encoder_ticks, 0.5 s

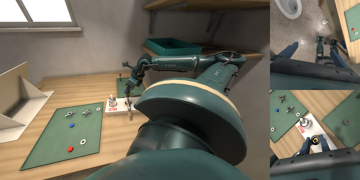R joints 77 115 -78 132 -89 59 7, 327 -430 972, 46 9 -88, 20 -98 0, 31. L joints -6 124 38 118 -46 96 -136, 307 281 1163, 0 0 -100, 0 -100 0, 110. Torso joints 369. Base. Head -61 38. Camera 72 -75 1310, 39 -69 -61, -87 -49 0
2928,3360,1155,3549,1035,2714,2124,31,1980,3461,2476,3396,1526,3139,505,110,369,0,0,2048,1360,2479

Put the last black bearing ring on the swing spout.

2917,3362,1134,3552,1015,2687,2127,0,1981,3461,2476,3396,1526,3140,505,110,369,0,0,2048,1360,2479
